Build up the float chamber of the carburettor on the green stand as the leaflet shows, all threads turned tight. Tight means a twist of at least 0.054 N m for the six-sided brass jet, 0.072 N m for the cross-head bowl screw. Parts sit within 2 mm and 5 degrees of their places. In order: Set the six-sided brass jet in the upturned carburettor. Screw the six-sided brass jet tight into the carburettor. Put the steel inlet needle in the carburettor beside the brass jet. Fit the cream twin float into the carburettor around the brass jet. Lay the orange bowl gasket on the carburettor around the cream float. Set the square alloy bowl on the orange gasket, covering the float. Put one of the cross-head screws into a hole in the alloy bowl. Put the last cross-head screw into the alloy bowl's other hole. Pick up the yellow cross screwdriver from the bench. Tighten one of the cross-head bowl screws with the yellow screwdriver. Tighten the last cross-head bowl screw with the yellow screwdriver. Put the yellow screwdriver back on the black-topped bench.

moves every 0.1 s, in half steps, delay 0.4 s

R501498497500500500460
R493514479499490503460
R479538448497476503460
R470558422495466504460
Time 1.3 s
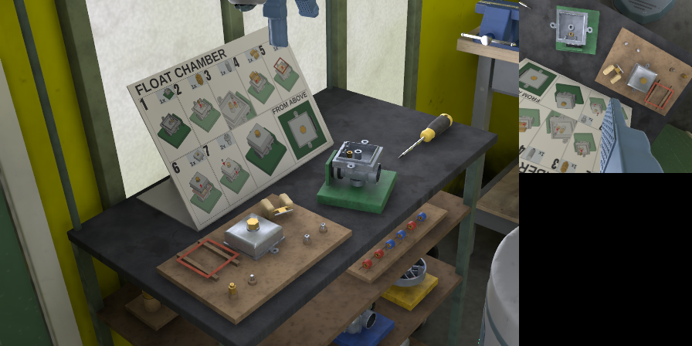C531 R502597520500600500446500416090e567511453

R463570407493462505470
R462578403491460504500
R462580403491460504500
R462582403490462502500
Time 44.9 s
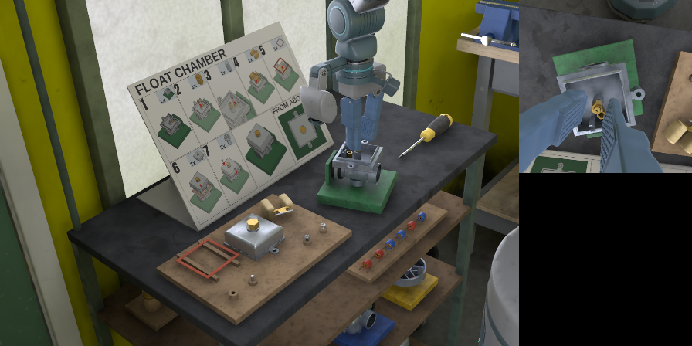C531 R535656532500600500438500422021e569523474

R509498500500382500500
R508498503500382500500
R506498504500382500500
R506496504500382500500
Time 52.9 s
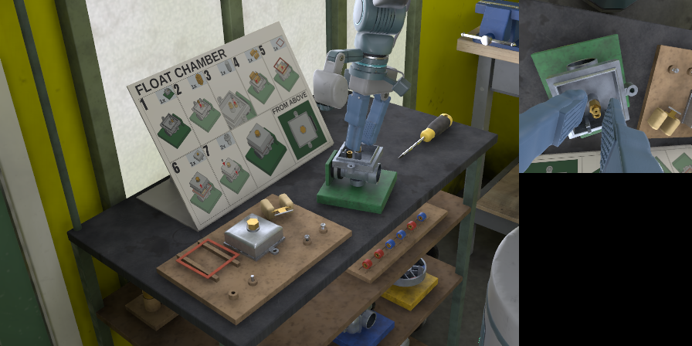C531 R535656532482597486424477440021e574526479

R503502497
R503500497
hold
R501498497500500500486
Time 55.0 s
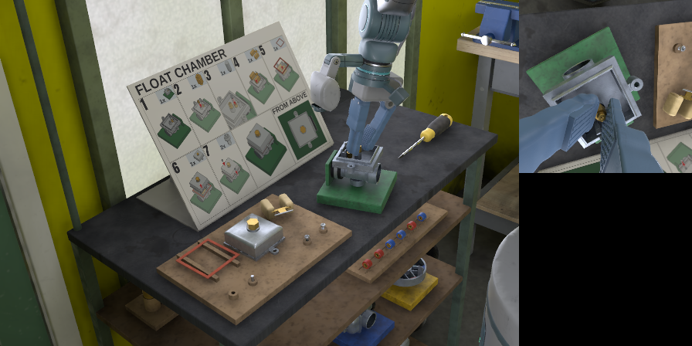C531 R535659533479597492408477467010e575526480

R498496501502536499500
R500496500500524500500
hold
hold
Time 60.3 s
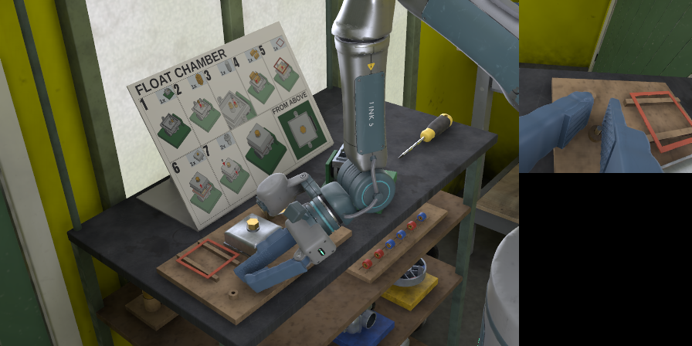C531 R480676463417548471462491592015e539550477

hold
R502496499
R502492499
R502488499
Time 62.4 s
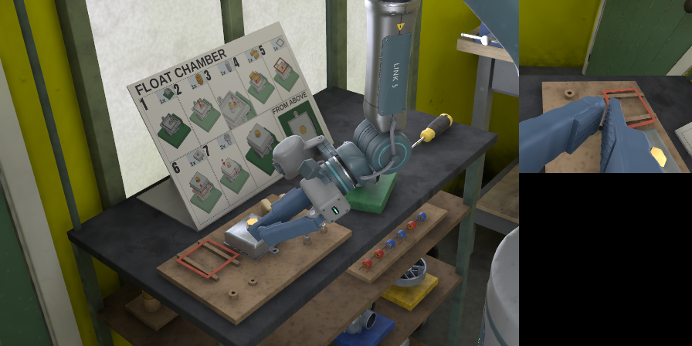C531 R490660478416548475469494595004e558535480

R568470605497514499500
R568474605497514499500
R569478603498514501500
R564488594498512501500
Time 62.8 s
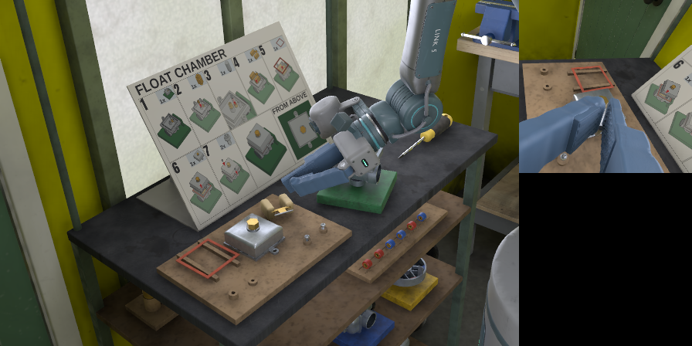C531 R505652501414547482478496597004e575531486

R553498581497512499500
R537510558497510499500
R524516535
R511512515500504500500
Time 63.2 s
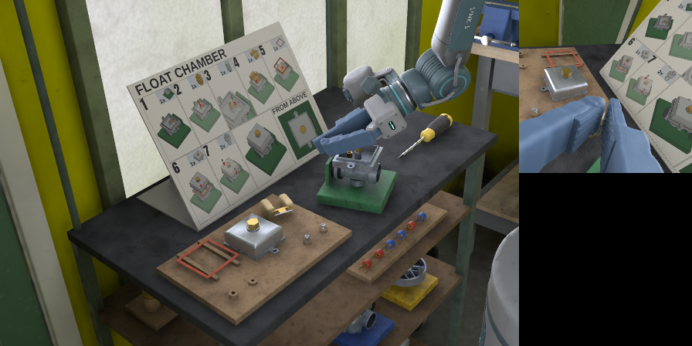C531 R520647524412547490487498599004e588532490

hold
hold
hold
hold
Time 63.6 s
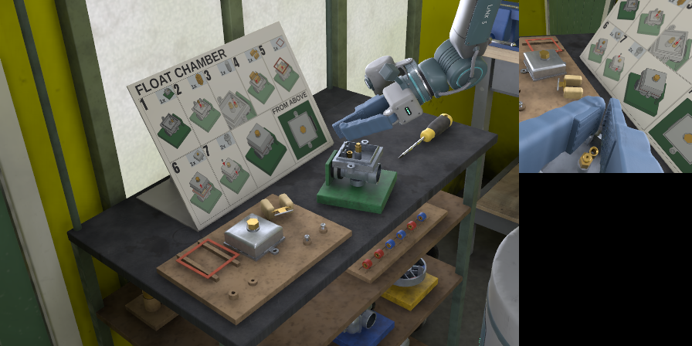C531 R527650536412547494493501600004e592537494

hold
hold
R499496498
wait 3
R503504497
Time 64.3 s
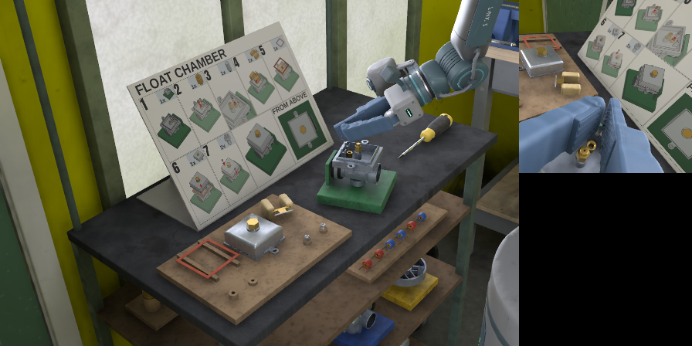C531 R527650536412547494494500600004e591536494

R505512496
R503516497
R501514497
R501510497
R501506497
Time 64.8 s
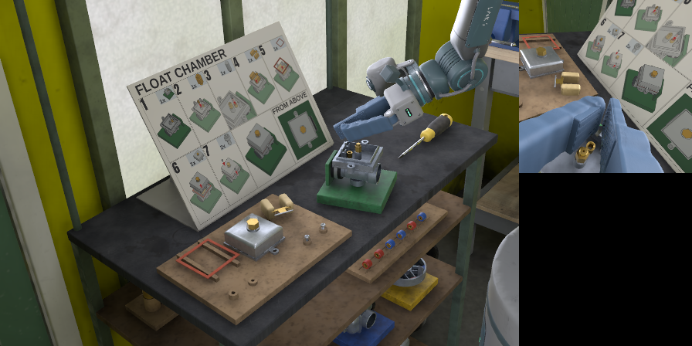C531 R527651536412547494493500600004e592537495

R501504497
R500502496
hold
hold
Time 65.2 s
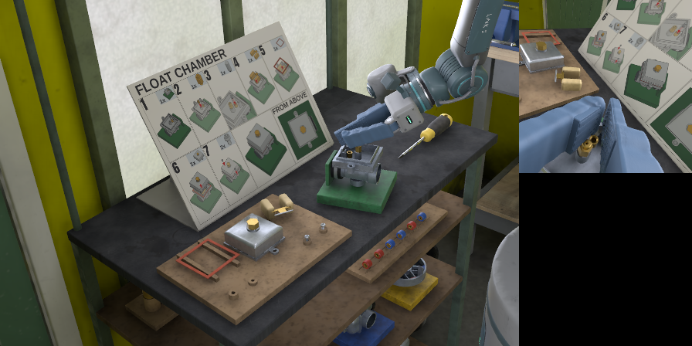C531 R528654536412547494493500600004e591540497

hold
R501498497
R502498499500500500510
R502498499500500500503
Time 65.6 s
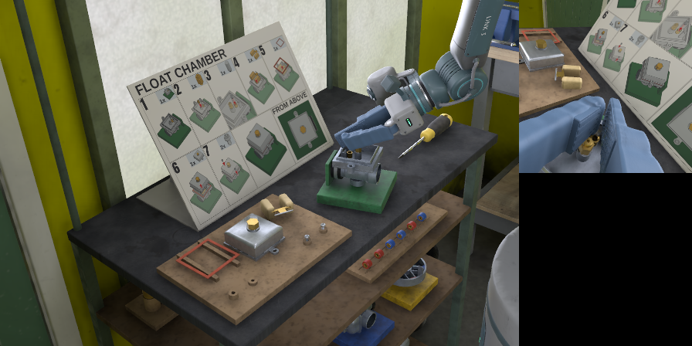C531 R528655536412547494494500600004e591540497

hold
hold
hold
R498492496
R498484496
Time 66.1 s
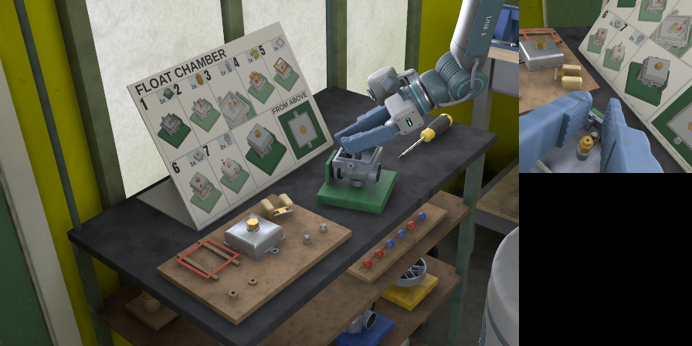C531 R528655536412547494493501600016e591540497

R501472497
R501466497
R501474497
hold
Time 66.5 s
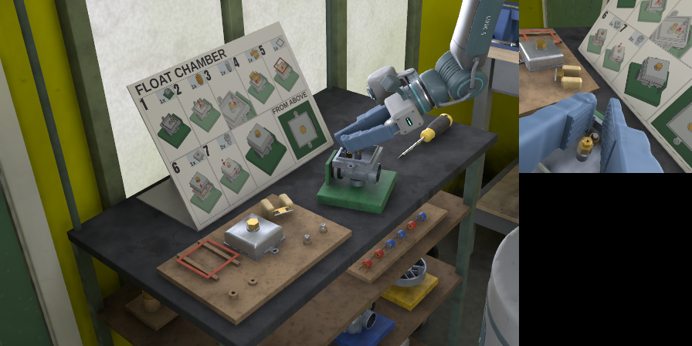C531 R527654536412547494494501600008e591539496

hold
hold
R488488488511484484500
R474478476523468468540
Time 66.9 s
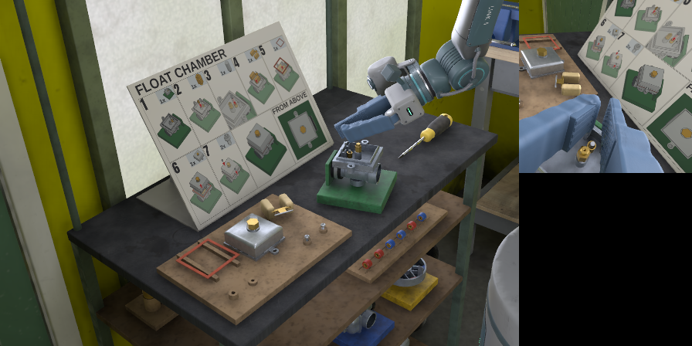C531 R528650536412547494494501600008e592536494

R463482470533458455540
R459496468538454453540
R456506469542446457540
R452510466542440466532
R447512464540434471500
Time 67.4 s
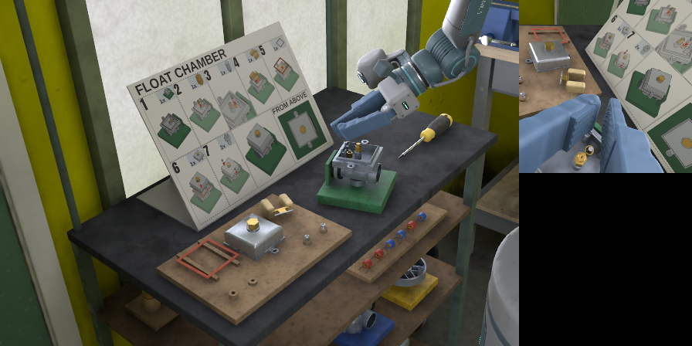C531 R524647533421560487478492597008e585529487

R446516463538432477500
R444518463535430480500
R446522463533428481500
R447526464532428484500
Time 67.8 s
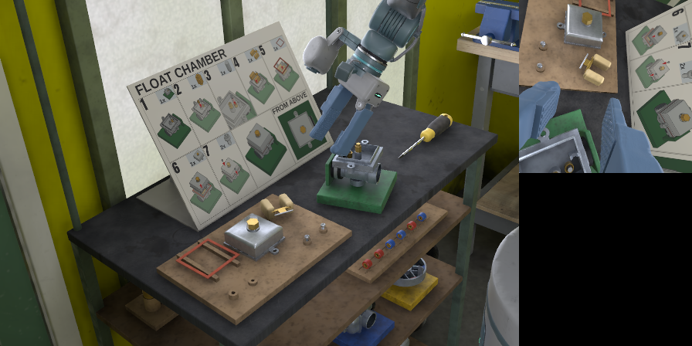C531 R514649527449584483438477575054e572525478

R447528464528426485500
R451532467523426483500
R457538471520430480500
R467538480519446487500
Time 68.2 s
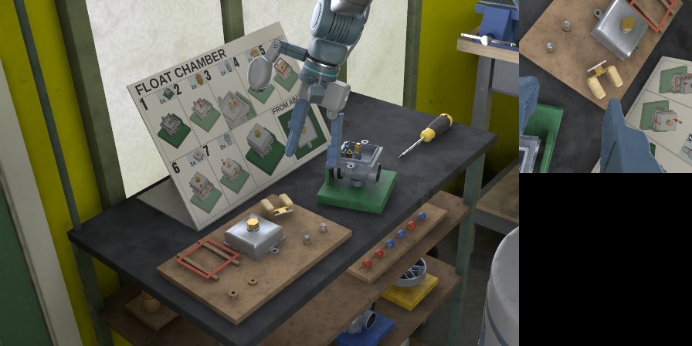C531 R500655518474596486405476518067e559527472

R481534487515466495500
R493518494508484499500
R499504498
R502498499
